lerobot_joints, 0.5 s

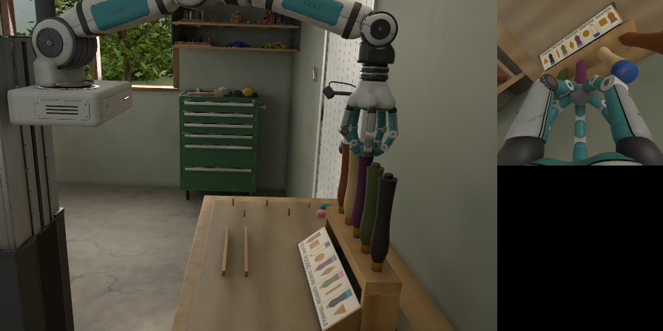R joints 12 62 46 -2 72 -17, 772 -162 1201, 0 -4 -100, 100 10 -1, 28, tips 0 -21 145, 20 -7 145, 12 19 145, -13 18 145, -21 -6 145. Torso joints 938. Base. Camera 492 -1089 1418, 2 96 -27, 100 -1 3
{"j1.pos": 12.2, "j2.pos": 61.5, "j3.pos": 46.1, "j4.pos": -2.1, "j5.pos": 72.0, "j6.pos": -17.3, "grip.pos": 18, "thumb_x.pos": 0.0, "thumb_y.pos": -21.2, "thumb_z.pos": 144.9, "index_x.pos": 20.5, "index_y.pos": -7.0, "index_z.pos": 144.9, "middle_x.pos": 12.5, "middle_y.pos": 18.6, "middle_z.pos": 145.1, "ring_x.pos": -13.0, "ring_y.pos": 18.0, "ring_z.pos": 145.0, "little_x.pos": -20.5, "little_y.pos": -6.4, "little_z.pos": 144.7, "t1.pos": 937.8, "forward.pos": 0.0, "left.pos": 0.0, "turn_left.pos": 0.0}

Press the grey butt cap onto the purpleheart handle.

{"j1.pos": 12.2, "j2.pos": 61.9, "j3.pos": 46.4, "j4.pos": -2.1, "j5.pos": 71.3, "j6.pos": -17.2, "grip.pos": 8, "thumb_x.pos": 0.0, "thumb_y.pos": 3.6, "thumb_z.pos": 129.1, "index_x.pos": -13.5, "index_y.pos": 4.4, "index_z.pos": 118.7, "middle_x.pos": -8.2, "middle_y.pos": -11.7, "middle_z.pos": 119.0, "ring_x.pos": 8.2, "ring_y.pos": -10.9, "ring_z.pos": 119.1, "little_x.pos": 13.3, "little_y.pos": 3.7, "little_z.pos": 118.8, "t1.pos": 938.2, "forward.pos": -0.1, "left.pos": -0.2, "turn_left.pos": 0.0}
